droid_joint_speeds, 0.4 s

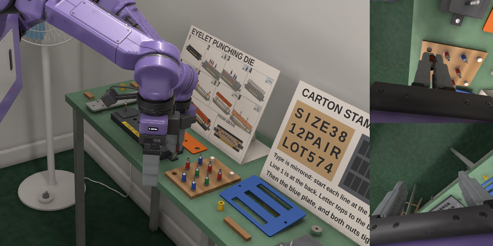R joints 152 -4 -24 85 40 -85 0, 528 -367 301, 0 0 -100, 0 100 0, 94. L joints 123 -10 23 70 0 -64 -5, 574 38 97, 0 0 -100, 81 59 0, 11. Torso joints 708. Base. Camera 559 -1270 902, 2 87 -49, 100 1 8

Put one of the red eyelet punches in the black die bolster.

[0.00, 0.01, 0.00, 0.00, 0.00, 0.00, 0.00, 0.00, 0.46, 0.43, -0.17, 0.84, -0.21, 0.37, -0.28, 0.93, 0.000, 0.000, 0.000, 0.000]
